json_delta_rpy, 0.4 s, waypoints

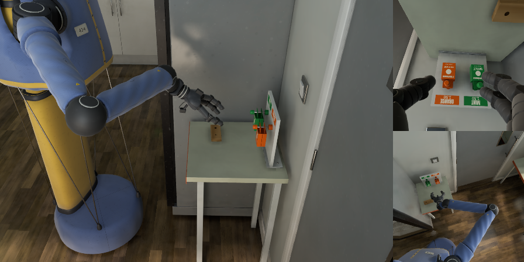R 771 -45 216, 76 24 -61, -29 96 1, 80, tips 0 -52 177, 15 50 178, -15 50 178. Base. Camera 1073 -1338 1073, -24 78 -58, 95 30 0

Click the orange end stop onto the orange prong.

{"arm": {"position": {"x": -18.3, "y": 0.3, "z": 7.9}, "rotation": {"roll": -2.8, "pitch": 7.4, "yaw": -1.5}, "thumb": {"thumb_x": 0.0, "thumb_y": -0.3, "thumb_z": 0.0}, "index": {"index_x": 0.0, "index_y": -0.1, "index_z": 0.3}, "middle": {"middle_x": 0.0, "middle_y": -0.3, "middle_z": 0.8}}, "base": {"forward": 0.0, "left": -0.1, "turn_left": 0.0}}
